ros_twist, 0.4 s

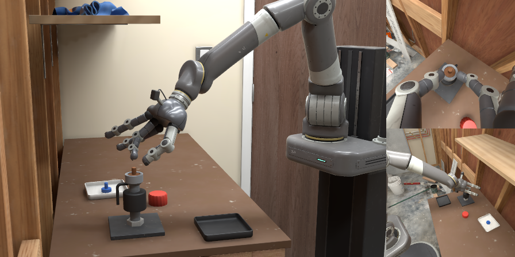R 737 -11 199, 71 14 -69, 26 -96 7, 25, tips 0 -25 176, 30 125 157, 0 23 178, -30 125 157. Base. Camera 1327 1165 547, -53 -82 -21, -84 54 0

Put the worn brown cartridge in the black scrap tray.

twist: {linear: {x: 0.045, y: 0.006, z: -0.052}, angular: {x: 0.00, y: 0.00, z: 0.00}}
gripper: {position: 0.020}
thumb: {thumb_x: 0.000, thumb_y: 0.006, thumb_z: 0.001}
index: {index_x: 0.000, index_y: -0.001, index_z: 0.000}
middle: {middle_x: 0.000, middle_y: -0.005, middle_z: 0.001}
ring: {ring_x: 0.000, ring_y: -0.001, ring_z: 0.000}
cmd_vel: {linear: {x: 0.000, y: 0.000}, angular: {z: 0.000}}
